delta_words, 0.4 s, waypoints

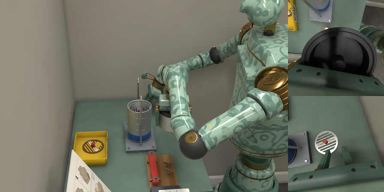R 12 988 1562, -50 86 -4, -8 0 100, 36. L 118 801 1125, -1 100 4, 100 1 -2, 109. Base. Camera 1043, 0 52 86, 100 -1 0

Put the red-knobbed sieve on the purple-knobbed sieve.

R left 43 near 41 tipaway 0 L up 2 tipaway 0 close 9 B500500500
